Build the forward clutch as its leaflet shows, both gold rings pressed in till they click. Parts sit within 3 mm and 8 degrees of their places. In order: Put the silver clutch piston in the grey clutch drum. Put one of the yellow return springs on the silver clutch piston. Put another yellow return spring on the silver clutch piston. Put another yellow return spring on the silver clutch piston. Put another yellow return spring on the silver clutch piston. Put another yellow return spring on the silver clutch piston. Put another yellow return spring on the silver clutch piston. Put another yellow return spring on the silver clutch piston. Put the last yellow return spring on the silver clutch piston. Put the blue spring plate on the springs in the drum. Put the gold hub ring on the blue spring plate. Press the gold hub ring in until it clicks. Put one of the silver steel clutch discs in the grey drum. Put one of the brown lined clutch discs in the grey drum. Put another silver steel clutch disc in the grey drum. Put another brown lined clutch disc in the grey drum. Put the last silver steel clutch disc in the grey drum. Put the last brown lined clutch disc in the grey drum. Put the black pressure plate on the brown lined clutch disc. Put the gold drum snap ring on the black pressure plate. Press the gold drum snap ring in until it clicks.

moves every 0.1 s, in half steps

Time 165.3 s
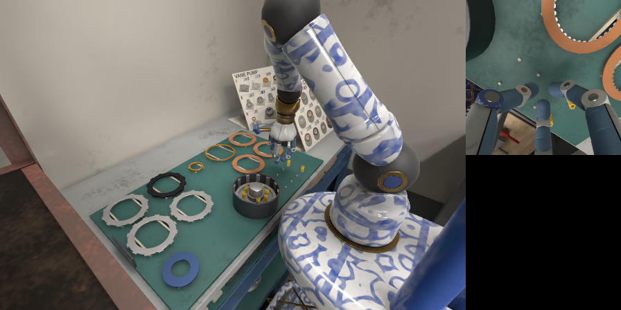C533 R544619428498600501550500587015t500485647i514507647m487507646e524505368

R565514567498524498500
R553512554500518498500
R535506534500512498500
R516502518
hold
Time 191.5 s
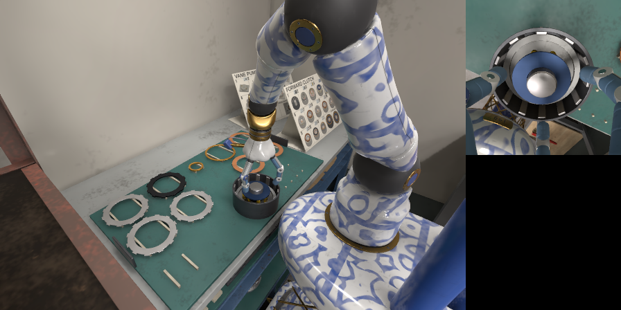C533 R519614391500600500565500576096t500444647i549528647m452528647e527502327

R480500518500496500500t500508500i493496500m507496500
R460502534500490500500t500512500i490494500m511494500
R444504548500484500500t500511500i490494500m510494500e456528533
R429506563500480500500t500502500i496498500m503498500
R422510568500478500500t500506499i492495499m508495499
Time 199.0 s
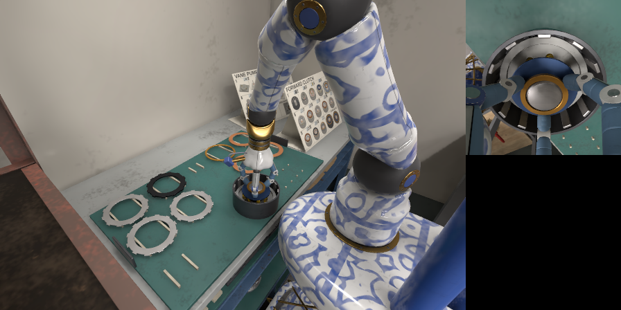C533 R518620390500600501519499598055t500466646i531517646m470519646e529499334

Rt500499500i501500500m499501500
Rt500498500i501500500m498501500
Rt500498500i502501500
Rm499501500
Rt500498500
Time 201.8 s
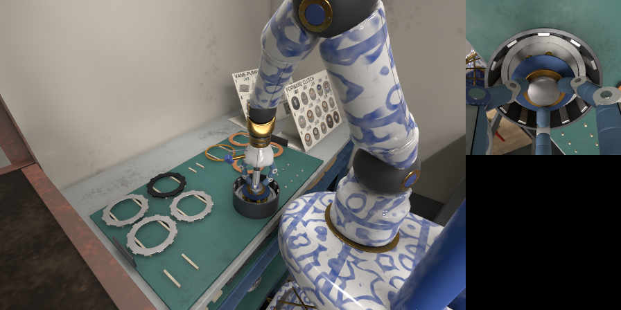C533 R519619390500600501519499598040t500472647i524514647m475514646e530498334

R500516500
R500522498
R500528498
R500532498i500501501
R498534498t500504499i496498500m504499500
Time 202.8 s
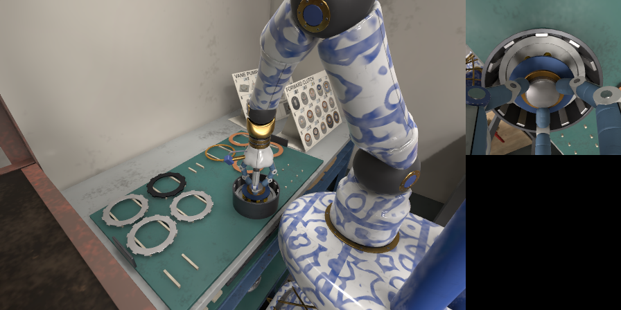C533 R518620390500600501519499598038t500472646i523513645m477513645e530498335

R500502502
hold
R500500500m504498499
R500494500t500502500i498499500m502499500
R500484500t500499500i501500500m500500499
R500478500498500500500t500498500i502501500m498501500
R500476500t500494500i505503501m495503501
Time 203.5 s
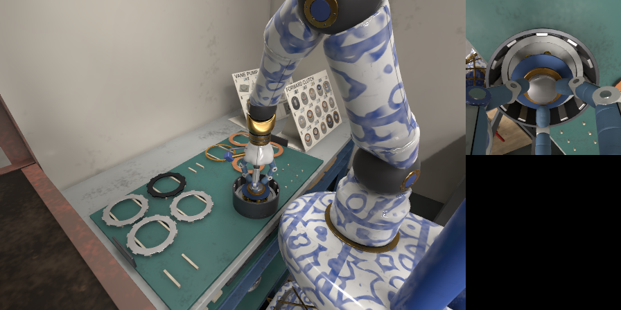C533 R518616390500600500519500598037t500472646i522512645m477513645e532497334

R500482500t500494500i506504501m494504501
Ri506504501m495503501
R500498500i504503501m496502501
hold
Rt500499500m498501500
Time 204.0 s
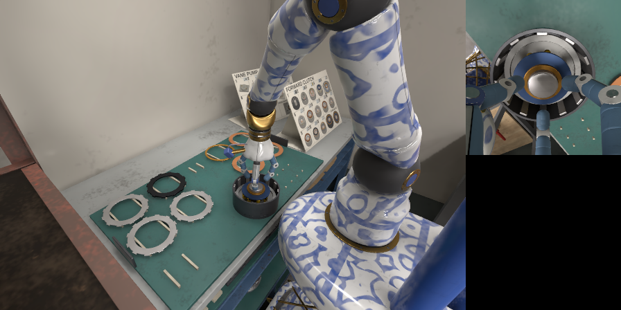C533 R518614390500600500519500598051t500466646i529517646m471516646e533496333

R494500499500504500500t500494500i506503500m494504500
R482500498500510500500t500488500i511506500m490506500
R466500496500518500500t500484500i514508500m486508500
R450500495500528500500t500482500i516509500m484509500
R440502494500534500500t500482500i516510500m484510500
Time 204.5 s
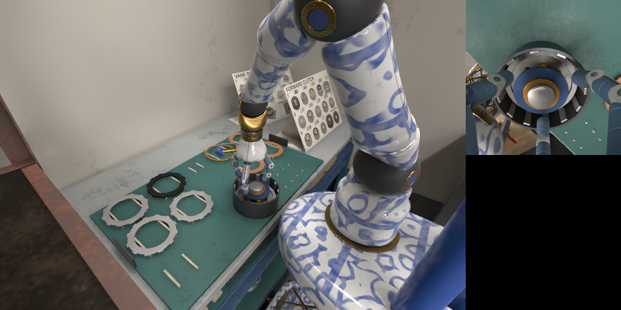C533 R511614390500600500533500594084t500449647i543524647m457525647e529500329

R438502493498534502500t500482500i516510500m484510500
R440500494498534502500t500483500i516510500m484509500e462534478
R438500493500534502500t500484500i516509500m484509500
R438500493500534500500t500488500i512507500m488507500
R440502494500534500500t500493500
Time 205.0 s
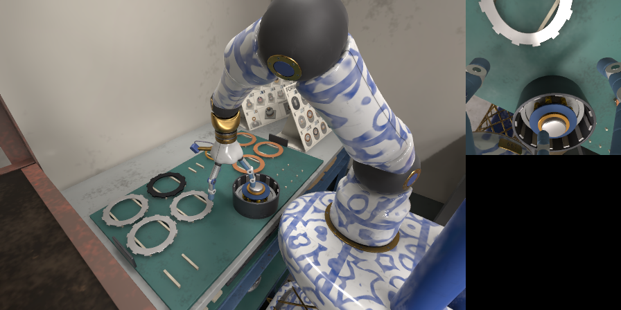C533 R494614388501600500562500579140t500422647i568539647m432539647e518509323

R440506494500534502500
R440512494500534502500
R442518494500534502500
R444524496500534502500
R446528494500534502500
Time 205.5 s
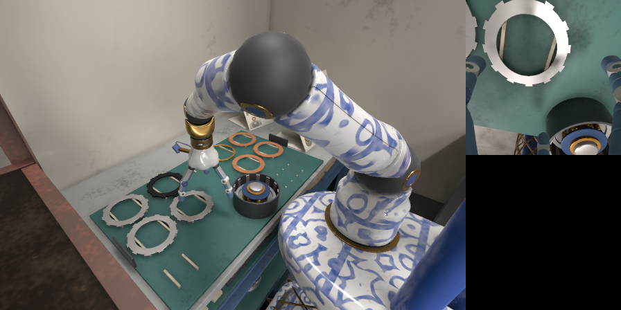C533 R478618387501600500584500554142t500420647i570541647m430541647e510520321

R450532495500534502500
R460530496500530502500e474542497
R472524497500520502500
R484512498500512500500
R494504499
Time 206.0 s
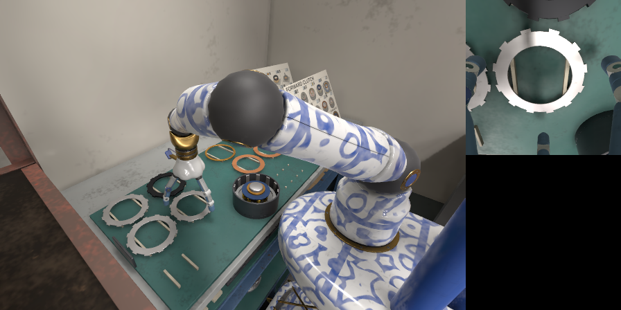C533 R468625386501600500594500533142t500420647i570541647m430541647e504529320

hold
hold
hold
hold
R498508500
R494518499
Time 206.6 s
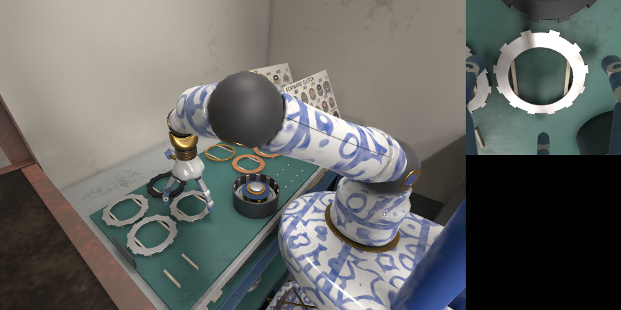C533 R468626386500600500594500533142t500420647i570541647m430541647e504530320

R494530501
R496536502500500502500
R496530500
R500522498
R500512500
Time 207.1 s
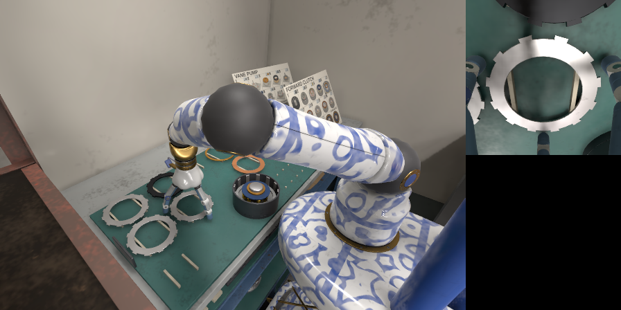C533 R467634386500600500594500533142t500420647i570541647m430541647e501534322

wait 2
Rt500503500i499499500m502499500
Rt500505500i497498500m503498500
Rt500505500m503498500
Rt500504500i497498500m503498500
Ri497498500m503498500
Rt500502500i497498500m503498500
Rt500502500i497498500m503498500
Rt500503500i497498500m503498500
Rt500498500m500500499
Rt500500501i499500500m501499500
Rt500504501i495497501m506496502
Rt500509502i490494503m511494503
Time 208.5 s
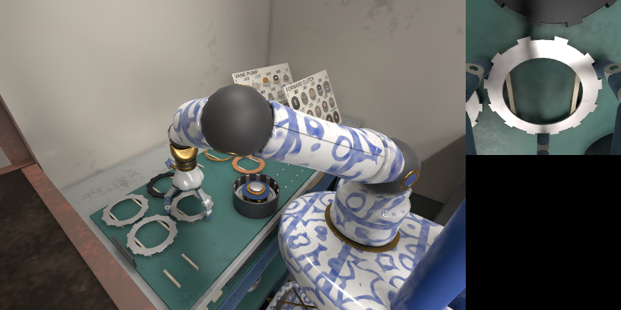C533 R467634386500600500594500533130t500427647i563536647m437536647e501534322

R500496500t500510502i488493503m513493503
R500486500
R502474500
R512458501t500509501i489494502m511493502e513480491
R526448503
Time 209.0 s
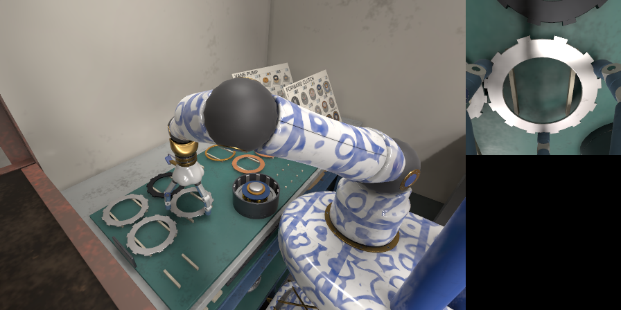C533 R468629386499600500594501533127t500428648i561535648m438536647e503531321

R544448505
R562452507
R580456509
R595458510500498498500e539452492
R605470511e537456494
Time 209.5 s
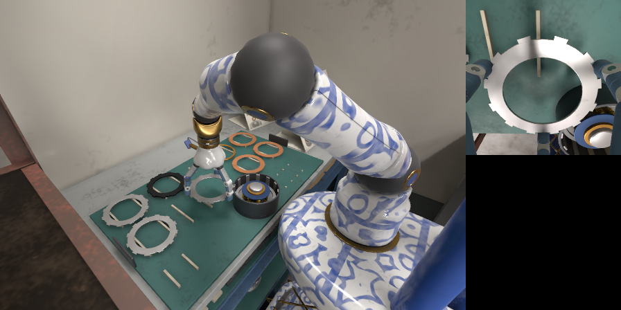C533 R486616388499600500594501533127t500428647i561535648m438536647e512518319

R607482512
R607492512
R601498511
R584500509
R560502506
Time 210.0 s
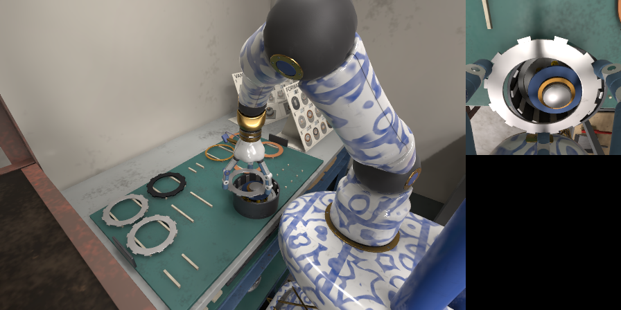C533 R513614390499600499594501534127t500428647i561535648m438536647e521507322

R536510504
R518514502
R506510501
hold
hold
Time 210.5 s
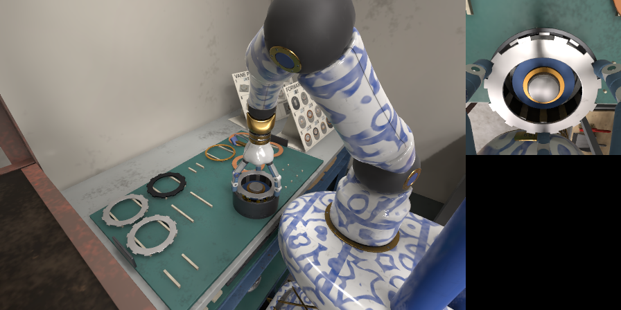C533 R518617390500600499594500534127t500428647i561535648m438536647e521506324

hold
R502504502t500505501i495497501m505496501
R502508502502500500500t500501500i500500501m500500501
R500506500t500499500i501500500m499500500
R500500500t500498500i501501500m499501500
R500488504t500496500i502501500m499501500
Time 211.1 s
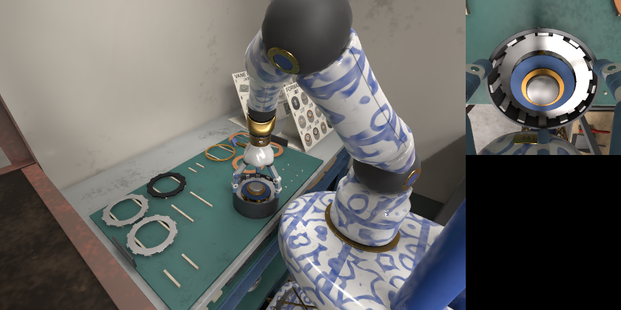C533 R519618390500600500594500534130t500427647i562536648m437537647e520507325

R499480510t500496500i503502500m497502500
R499482524i503502499
R499488542i502501499e481508528
R497494566
R497500586i501501499m499500499
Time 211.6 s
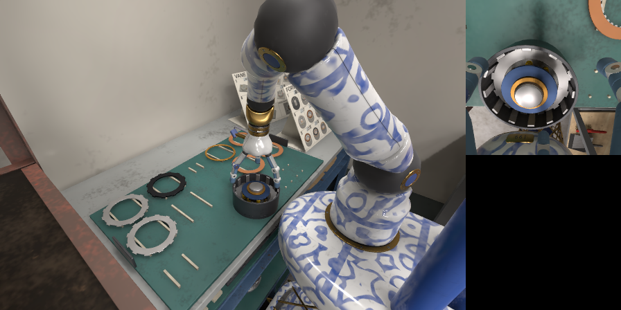C533 R518614400500600500594500534138t500423647i566538647m434539647e517508331

R497508600500502500500
R497514606
R496524608
R497532604e472550594
R496534594
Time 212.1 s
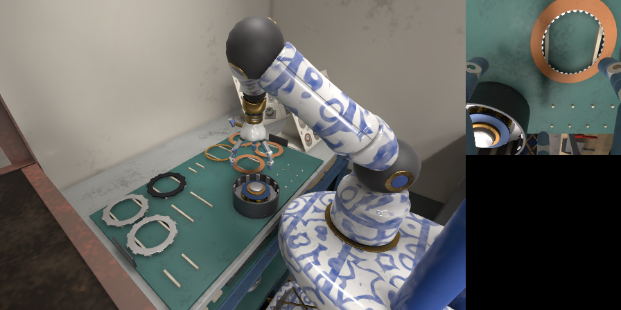C533 R517619428500600499594500533139t500423647i567539646m433539646e508518357

R497532582
R498524560
R498514536
R498506516
hold
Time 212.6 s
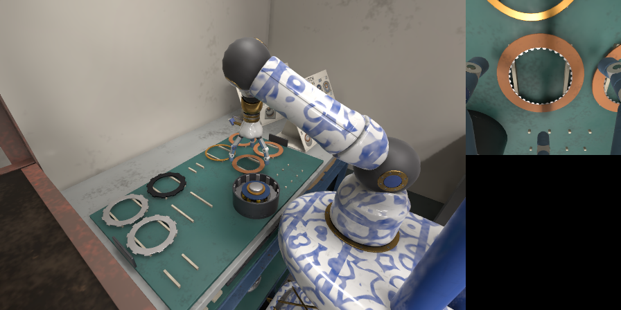C533 R517625442500600500594500533139t500423647i567539646m433539646e507526370

hold
hold
R496508498
R494520497
R494530497
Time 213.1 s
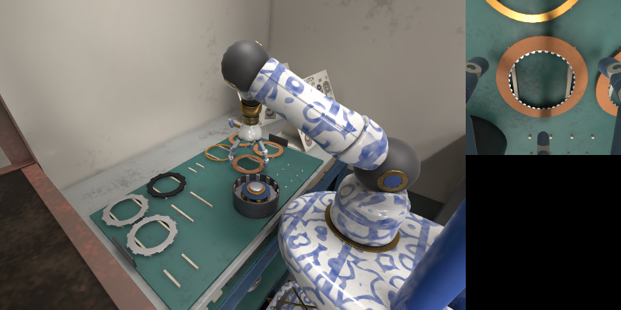C533 R516628442500600500594500533139t500423647i567539646m433539646e506526370

R496534500
R498532500
R500524500
hold
hold
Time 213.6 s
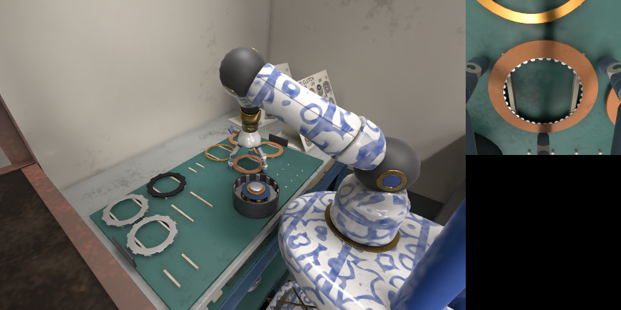C533 R516634442500600500594500533139t500423647i567539646m433539646e505530372

hold
R500500500
Rt500503499i497498500m503498500
Rt500505499i495497500m505497500
Rt500505500m505497500
Rt500503500i496497500m505497500
Rt500500501i499499500m501499500
Rt500502502i494497502m506497502
Rt500506502i490494503m510494503
Rt500509502i486493503m514493503
R500498500t500509501i488493502
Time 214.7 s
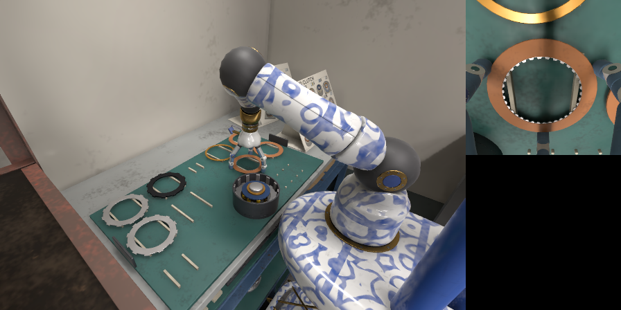C533 R516634442500600500594500533126t500427647i561535647m439535647e505530372

R500486500m512493502e499500494
R500472498
R502460486
R503450474
R503450456
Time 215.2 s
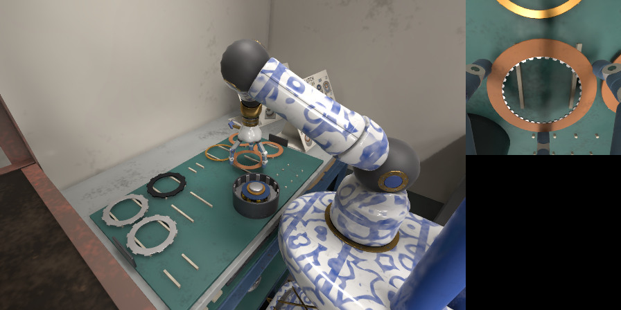C533 R516626439500600501594500533126t500427647i561535647m439535647e506525367

R504454440
R505456420e515456421
R504460404t500509502m511492502e520456408
R505470394e526456404
R508484390e532462405
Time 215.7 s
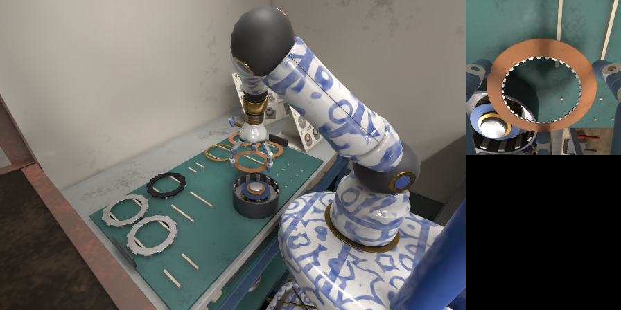C533 R517615417499600501594500533126t500427647i561535647m439535647e512512345

R506492392e536470407
R505498398e538478414
R505502418
R504504442
R502510464
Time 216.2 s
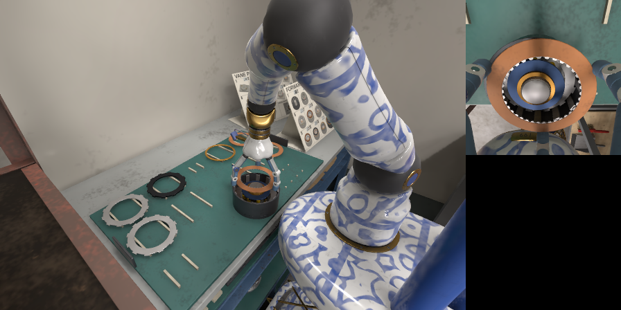C533 R518615393499600501594500533126t500427647i561535647m439534647e521506325

R502514482
R501510494
hold
Ri489492502m511492502
hold
R500500500t500507501i492494501m508494501
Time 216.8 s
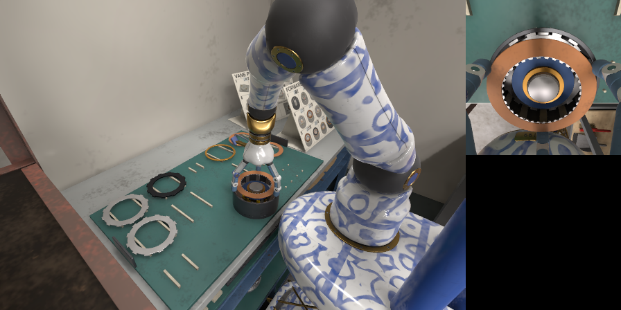C533 R518617390500600500594500533126t500427647i561534647m439534647e521506324

R502506500t500502501i497499501m503498501
R502510502t500499500i500501500m500501500
Rt500499500i501501500m499501500
Rt500499500i501501500m499501500
R498490500t500498500i502501500m498501500
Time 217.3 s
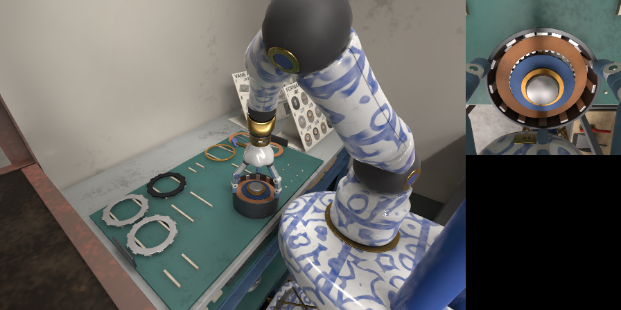C533 R519618390500600500594500533130t500425647i562536647m437535647e520507325

R494480497t500495500i505503500m495503500
R483482490500502500500t500495500i506504500m494504500
R467488484500504500500i505503500
R448494476500504500500m498502500
R433500471500506500500i501501500
